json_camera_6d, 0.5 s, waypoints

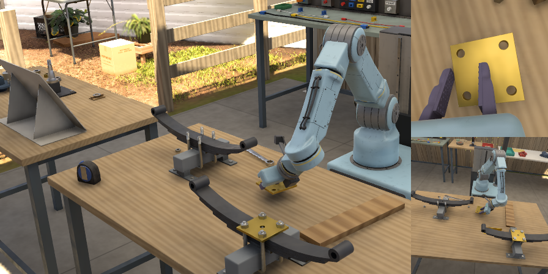R 197 127 1736, -30 46 84, 87 -23 43, 35. Camera 824, -7 -93 -37
{"arm": {"position": [0.197, 0.127, 1.736], "rotation": [-0.394, -0.858, 0.328, 0.870, -0.233, 0.435], "gripper": 0.035}}

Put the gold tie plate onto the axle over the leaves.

{"arm": {"position": [0.179, -0.002, 1.693], "rotation": [-0.398, -0.860, 0.320, 0.867, -0.240, 0.436], "gripper": 0.000}}
